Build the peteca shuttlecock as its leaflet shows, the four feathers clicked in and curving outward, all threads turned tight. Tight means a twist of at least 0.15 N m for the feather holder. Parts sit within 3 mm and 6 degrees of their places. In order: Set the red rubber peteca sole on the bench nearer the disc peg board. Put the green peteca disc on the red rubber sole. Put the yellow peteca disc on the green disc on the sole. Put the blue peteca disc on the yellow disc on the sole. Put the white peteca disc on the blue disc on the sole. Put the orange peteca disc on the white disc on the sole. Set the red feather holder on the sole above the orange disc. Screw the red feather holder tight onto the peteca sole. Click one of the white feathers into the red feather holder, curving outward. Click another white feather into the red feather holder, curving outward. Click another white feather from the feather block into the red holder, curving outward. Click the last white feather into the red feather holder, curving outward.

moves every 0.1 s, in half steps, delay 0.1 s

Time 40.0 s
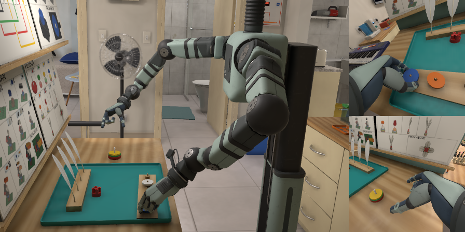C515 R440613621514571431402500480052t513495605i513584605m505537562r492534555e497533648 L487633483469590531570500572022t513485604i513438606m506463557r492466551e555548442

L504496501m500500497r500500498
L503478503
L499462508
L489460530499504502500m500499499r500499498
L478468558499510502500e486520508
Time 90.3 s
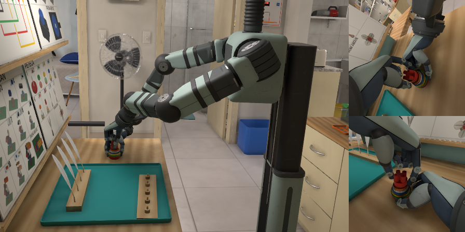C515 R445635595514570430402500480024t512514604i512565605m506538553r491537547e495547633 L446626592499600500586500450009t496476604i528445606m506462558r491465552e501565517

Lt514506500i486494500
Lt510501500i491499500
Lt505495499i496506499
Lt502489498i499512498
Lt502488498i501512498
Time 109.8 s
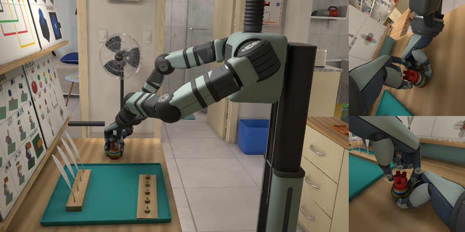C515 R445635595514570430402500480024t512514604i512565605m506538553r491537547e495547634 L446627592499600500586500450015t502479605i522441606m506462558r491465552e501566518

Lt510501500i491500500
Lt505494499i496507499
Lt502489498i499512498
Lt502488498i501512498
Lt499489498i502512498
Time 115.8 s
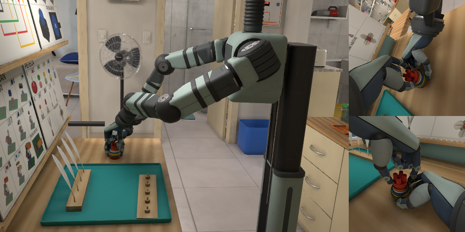C515 R445635595514570430402500480025t513514604i513564605m506538553r491537547e495547634 L446627592499600500586500450019t510482605i514439606m506462558r491465552e501566518

Rt502519496i501482496 Lt503489498i499511498
Lt502487498i501512498
Lt499489498i502512498
Lt498489498
Lt498489498i503512497
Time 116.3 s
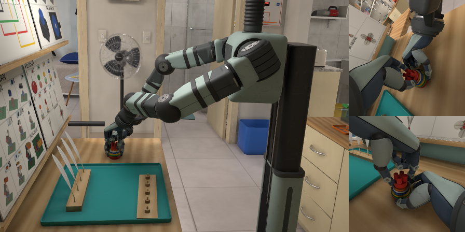C515 R445635595514570430402500480025t513514604i512564605m506538553r491537547e495547634 L446627592499600500586500450014t510479604i513443606m506462558r491465552e501566518

Lt497488498i504512497
Lt497487498i505513497
Lt497486498
Lt498486498i502514496
Lt500486498
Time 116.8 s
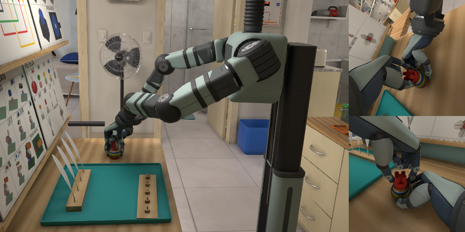C515 R445635595514570430402500480025t513514604i512564605m506538553r491537547e495547634 L446627592499600500586500450010t503476605i521445606m506462558r491465552e501566518

Lt502486499i499514497
Lt497498500i503503500
Lt496501500i505500500
Lt497502499i503499499
Lt502505500i498495499
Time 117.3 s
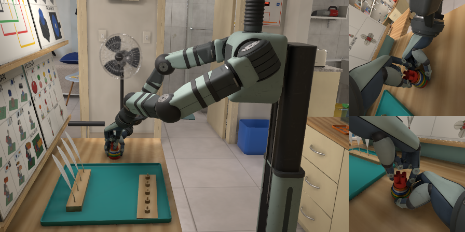C515 R445635595514570430402500480025t514513604i512564605m506538553r491537547e495547634 L446627592499600500586500450007t496474604i528447606m506462558r491465552e501566518

Lt509508500i492493500
Lt514508500i487493500
Lt513504500i488497500
Rt500519496 Lt508499499i493502499
Lt503492499i497508499
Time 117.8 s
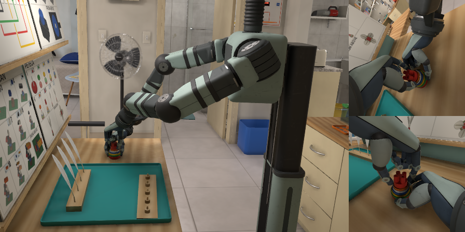C515 R445635595514570430402500480025t514514604i512564605m506538553r491537547e495547634 L446627592499600500586500450018t510482604i514440605m506462558r491465552e501566518

Lt501488498i500512498
Lt499488498i501512498
Lt498489498i502511498
Lt498489498i503511498
Lt497488498i504512497
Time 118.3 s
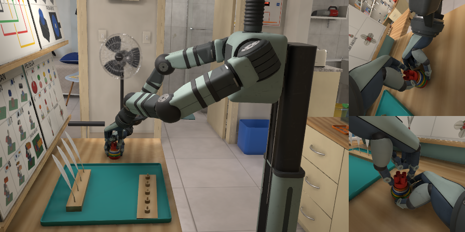C515 R445635595514570430402500480025t513514604i512564605m506538553r491537547e495547634 L446627592499600500586500450014t510479604i513443606m506462558r491465552e501566518

Lt497487498i505512497
Lt497486498i504513497
Lt498485498i503513497
Lt499485498i501514497
hold
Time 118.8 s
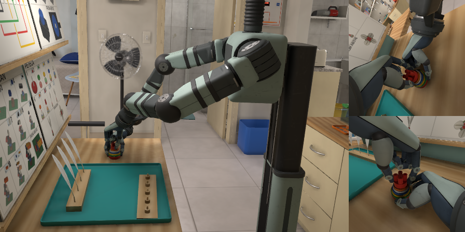C515 R445635595514570430402500480025t513514604i512564605m506538553r491537547e495547633 L446627592499600500586500450009t502476605i523446606m506462558r491465552e501566518

Lt497497500i502503500
Lt495500500i503501500
Lt496501499i504499499
Lt499503499i500497499
L503500499t506506500i494494499
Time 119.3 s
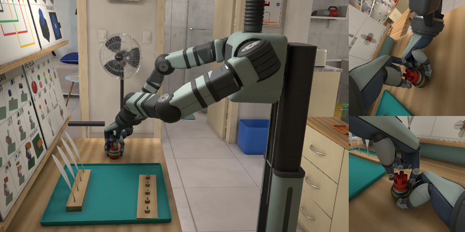C515 R445635595514570430402500480025t513514604i512564605m506538553r491537547e495547634 L446627592499600500586500450007t495475604i528447606m506462558r491465552e501566518

Lt512508500i488493500
Lt514506500i486494500
Lt510501500i491500500
Lt505494499i496506499
Lt503489498i500512498
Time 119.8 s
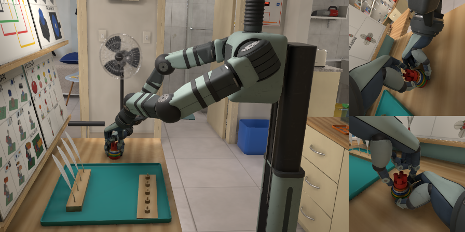C515 R445635595514570430402500480025t513514604i512564605m506538553r491537547e495547634 L446627592499600500586500450017t511481604i513440605m506462558r491465552e501566518

Lt502488498i501512498
Rt500519496 Lt499489498
Lt498489498i502511498
Lt497488498i503512497
Lt497488498i505512497
Lt497487498i505513497
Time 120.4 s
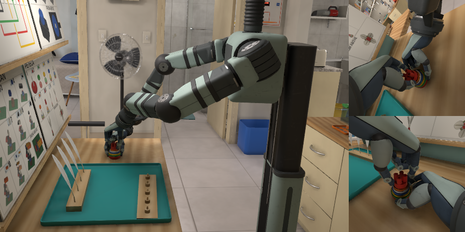C515 R445635595514570430402500480025t512514604i512564605m506538553r491537547e495547634 L446627592499600500586500450013t509478605i514443606m506462558r491465552e501566518

Lt497486498i504513497
Lt499486498i502514497
Lt500486499i500514497
Lt502486499
Lt496499499i503502499
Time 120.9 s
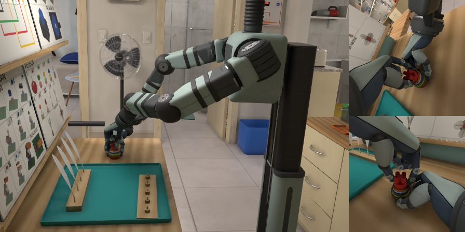C515 R445635595514570430402500480025t512514604i512564605m506538553r491537547e495547633 L446627592499600500586500450006t500474605i525447606m506462558r491465552e501566518

Lt495501499i504499499
Lt497503500i502498500
Lt503506500i497495500
Lt510508500i490493500
Lt514507500i486493500
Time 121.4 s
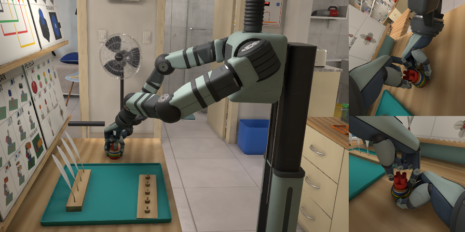C515 R445635595514570430402500480025t512514604i512564605m506538553r491537547e495547634 L446627592499600500586500450010t496476605i527445606m506462558r491465552e501566518

Lt512504500i489497500
Lt507497499i494503499
Lt504490498i499510498
Lt502487498i501513498
Lt499489498
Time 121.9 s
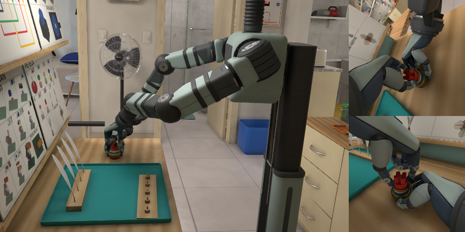C515 R445635595514570430402500480025t512514604i512564605m506538553r491537547e495547634 L446627592499600500586500450014t511479604i513442605m506462558r491465552e501566518

Lt498489498i502511498
Lt498489498i503512497
Lt497488498i504512497
Lt497487498i504513497
Lt497486498i504513497
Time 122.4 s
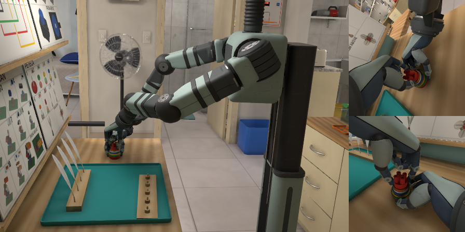C515 R445635595514570430402500480025t512514604i512564605m506538553r491537547e495547634 L446627592499600500586500450013t507478605i517443606m506462558r491465552e501566518

Lt498486498i502514497
Lt500486498i501514496
Lt501486498
Lt496497500i502503500
Lt495501500i503500500
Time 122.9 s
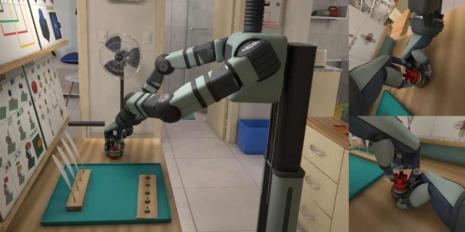C515 R445635595514570430402500480025t512514604i512564605m506538553r491537547e495547634 L446627592499600500586500450006t499473604i525447606m506462558r491465552e501566518

Li503499500
Lt501503499i500497499
Lt507506500i493494500
Lt513508500i487493500
Lt514507500i487495500
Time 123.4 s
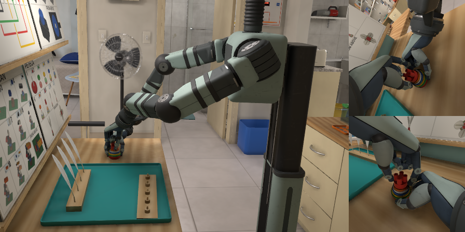C515 R445635595514570430402500480025t512514604i512564605m506538553r491537547e495547634 L446627592499600500586500450013t500478605i523442606m506462558r491465552e501566518

Lt509500499i492501499
Lt504493499i497508499
Lt502488498i500512498
Lt499488498i501512498
hold
Lt498489498i503511497
